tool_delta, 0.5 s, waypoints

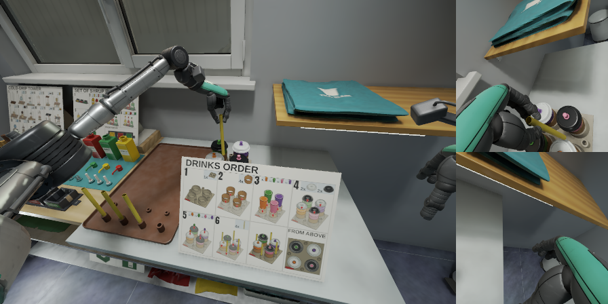R 378 258 208, 0 100 0, 68 0 74, 96, tips 15 -12 123, 21 106 124, 4 106 125, -13 107 122, -28 104 102. L -32 243 522, 5 100 1, -85 5 -53, 6, tips 15 -37 125, 24 -58 126, 6 -57 125, -10 -40 65, -21 -40 58. Base. Camera 553, -1 59 81, 100 2 0

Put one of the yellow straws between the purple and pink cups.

R500500500500500500500 L510394546504500480497t500498500i499501500m500501500r500500500l500500500 B500500500
